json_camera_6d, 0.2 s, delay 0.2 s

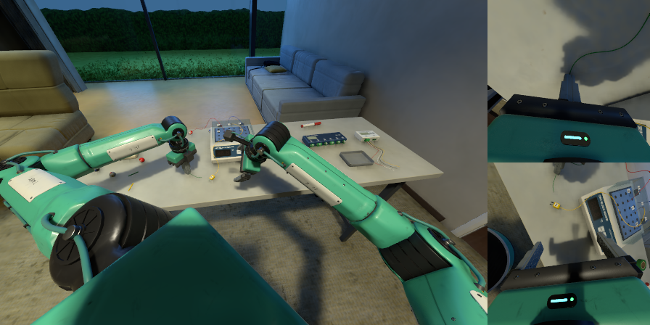R -16 3 577, -40 28 87, 8 -94 34, 110. L -244 37 706, -1 74 67, 48 -58 66, 0. Camera 514, 0 -74 -67
{"right": {"position": [-0.016, 0.003, 0.577], "rotation": [-0.911, -0.211, -0.354, 0.085, -0.937, 0.339], "gripper": 0.110}, "left": {"position": [-0.244, 0.037, 0.706], "rotation": [-0.877, -0.326, 0.352, 0.479, -0.582, 0.657], "gripper": 0.000}}

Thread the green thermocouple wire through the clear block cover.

{"right": {"position": [-0.017, 0.003, 0.578], "rotation": [-0.911, -0.211, -0.354, 0.085, -0.937, 0.340], "gripper": 0.110}, "left": {"position": [-0.244, 0.030, 0.699], "rotation": [-0.878, -0.327, 0.351, 0.479, -0.583, 0.656], "gripper": 0.000}}
